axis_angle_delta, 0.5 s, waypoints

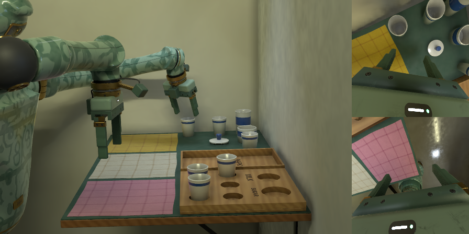R 457 -106 167, 0 0 -100, 0 -100 0, 110. L 553 553 114, 17 29 -94, 87 -49 0, 74. Base. Camera 773 -1188 467, -14 97 -21, 99 14 -4

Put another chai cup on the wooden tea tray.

right position: 0.0 0.0 0.0
left position: -1.2 7.6 -0.1; rotation: 0.10 -0.03 0.99 3.9
base: 0.0 0.0 0.0
